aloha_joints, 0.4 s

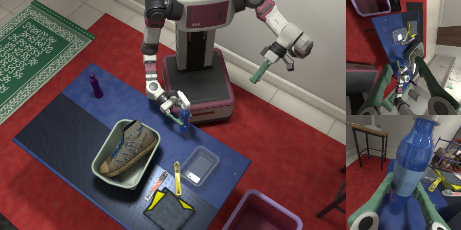R joints -10 10 89 -85 39 -93, 442 -153 106, 78 59 -21, 60 -80 0, 40. L joints 49 41 107 -101 101 -87, 457 127 390, 37 -61 -70, 54 -47 69, 56. Torso joints 460. Camera 1237 -305 1570, -49 6 -87, 16 99 -2
[0.849, 0.709, 1.872, -1.764, 1.764, -1.524, 0.56, -0.182, 0.175, 1.550, -1.486, 0.688, -1.624, 0.40, 0.460]

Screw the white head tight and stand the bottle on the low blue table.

[0.849, 0.707, 1.870, -1.765, 1.764, -1.525, 0.56, -0.178, 0.162, 1.509, -1.455, 0.691, -1.680, 0.33, 0.460]
